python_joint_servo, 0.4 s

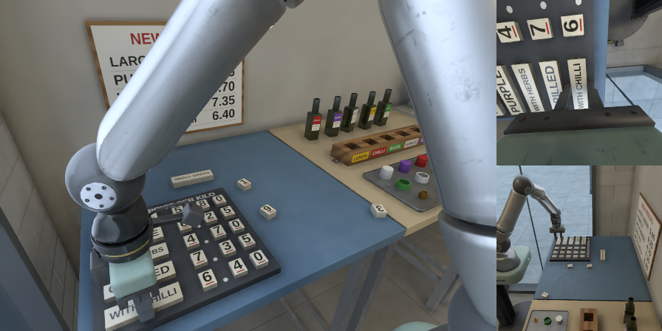R joints -4 29 46 124 -33 40 -16, 339 279 29, 0 0 -100, -100 2 0, 29. Torso joints 476. Base. Camera 53 264 413, 76 -42 -50, -47 -88 2
arm.servo_j([-0.066, 0.499, 0.810, 2.164, -0.571, 0.702, -0.285])
arm.gripper.move(0.029)
torso.move(0.476)
base.move(0.000, 0.000, 0.000)

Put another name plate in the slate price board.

arm.servo_j([-0.065, 0.499, 0.811, 2.164, -0.570, 0.703, -0.286])
arm.gripper.move(0.044)
